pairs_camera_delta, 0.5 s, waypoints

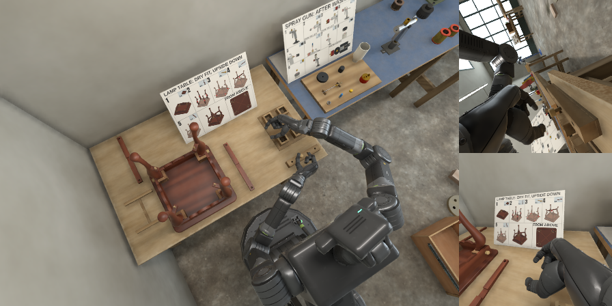R 183 -96 1133, -65 47 59, -47 -87 17, 20, tips 15 22 124, 15 71 125, 6 43 74, -10 40 66, -21 39 60. L 343 10 1148, -4 -81 59, -100 4 -1, 19, tips 15 -23 124, 15 -70 126, 6 -43 74, -10 -40 66, -22 -39 59. Base. Camera 1181, 0 -31 -95

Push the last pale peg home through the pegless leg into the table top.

R: position x=+0 y=+0 z=+0 thumb thumb_x=+0 thumb_y=+0 thumb_z=+0 index index_x=-1 index_y=-1 index_z=+0 middle middle_x=+0 middle_y=+0 middle_z=+0 ring ring_x=+0 ring_y=+0 ring_z=+0 little little_x=+0 little_y=+0 little_z=+0 | L: position x=-4 y=+7 z=+23 rotation rx=-0.3 ry=-0.3 rz=-0.9 grip=+1 thumb thumb_x=+0 thumb_y=-1 thumb_z=+0 index index_x=+0 index_y=+2 index_z=+0 middle middle_x=+0 middle_y=+0 middle_z=+0 ring ring_x=+0 ring_y=+0 ring_z=-1 little little_x=+0 little_y=+0 little_z=+0 | base forward=+0 left=+0 turn_left=+0.0
